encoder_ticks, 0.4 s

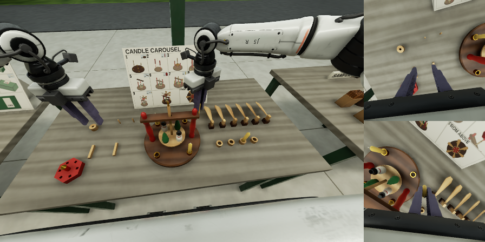R joints 104 24 -106 84 -76 82 26, 510 -116 125, -1 -1 -100, 51 -86 0, 13. L joints 110 57 -109 102 -80 86 38, 459 300 146, 0 0 -100, -9 -100 0, 45. Torso joints 299. Base. Head -6 52. Camera 145 -7 501, 62 -6 -78, -10 -100 0
3227,2326,839,3005,1180,2977,2343,13,3303,2692,808,3208,1142,3027,2481,45,299,0,0,2048,1984,2635

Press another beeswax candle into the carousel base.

3192,2228,845,2946,1171,2956,2387,0,3303,2692,808,3208,1143,3027,2481,45,299,0,0,2048,1984,2635
